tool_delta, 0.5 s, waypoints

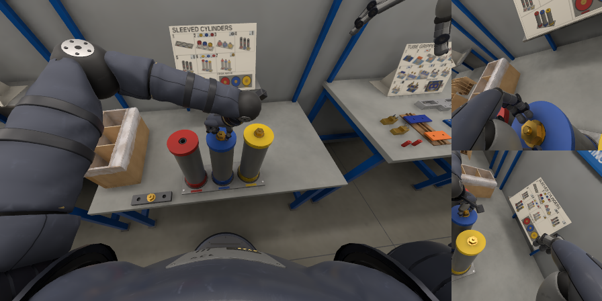R 359 136 380, 0 100 -1, -70 0 71, 96, tips 15 -32 111, 21 124 112, 4 125 112, -12 126 109, -30 121 88. L -18 433 381, -1 100 1, 73 1 -68, 42, tips 16 -18 125, 24 -75 125, 6 -75 126, -10 -40 66, -21 -39 60. Base. Head 0 55. Camera 1504, 0 82 57, 100 0 0

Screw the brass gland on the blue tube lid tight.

R500500500t500500500m500500500r500500500l500500500 L500499501500500487486t499494500i500505500m500507500r500500500l500500500
